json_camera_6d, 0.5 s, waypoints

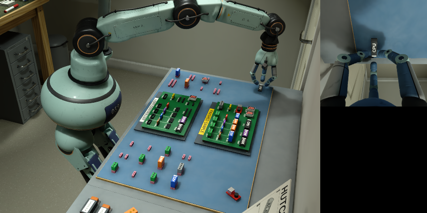R 433 -108 1553, -1 83 56, -65 -43 62, 28, tips 0 -22 147, 19 11 147, -19 11 147. Base. Camera 1684, 1 -83 -56
{"arm": {"position": [0.433, -0.108, 1.553], "rotation": [-0.759, 0.356, -0.546, -0.651, -0.433, 0.623], "gripper": 0.028, "thumb": [0.000, -0.022, 0.147], "index": [0.019, 0.011, 0.147], "middle": [-0.019, 0.011, 0.147]}, "base": [0.000, 0.000, 0.000]}

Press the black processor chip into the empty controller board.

{"arm": {"position": [0.431, -0.099, 1.557], "rotation": [-0.766, 0.353, -0.538, -0.643, -0.436, 0.629], "gripper": 0.028, "thumb": [0.000, -0.022, 0.146], "index": [0.018, 0.011, 0.147], "middle": [-0.019, 0.011, 0.146]}, "base": [0.000, 0.000, 0.000]}
